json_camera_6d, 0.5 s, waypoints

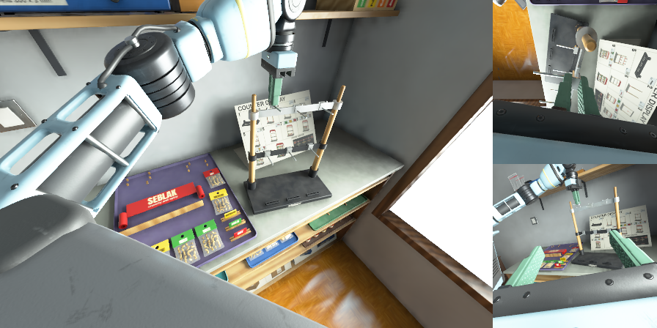R 459 153 265, -70 -60 39, 70 -47 53, 101. L 77 -183 499, 1 74 67, -25 -65 72, 11. Base. Head 21 42. Camera 585, 0 -74 -67
{"right": {"position": [0.459, 0.153, 0.265], "rotation": [0.135, -0.646, -0.752, 0.702, -0.473, 0.533], "gripper": 0.101}, "left": {"position": [0.077, -0.183, 0.499], "rotation": [-0.969, 0.176, -0.175, -0.248, -0.650, 0.718], "gripper": 0.011}, "base": [0.000, 0.000, 0.000], "head": [0.362, 0.734]}

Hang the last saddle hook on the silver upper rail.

{"right": {"position": [0.458, 0.153, 0.265], "rotation": [0.135, -0.646, -0.752, 0.702, -0.473, 0.533], "gripper": 0.101}, "left": {"position": [0.076, -0.177, 0.505], "rotation": [-0.969, 0.175, -0.176, -0.248, -0.645, 0.723], "gripper": 0.000}, "base": [0.000, 0.000, 0.000], "head": [0.363, 0.734]}
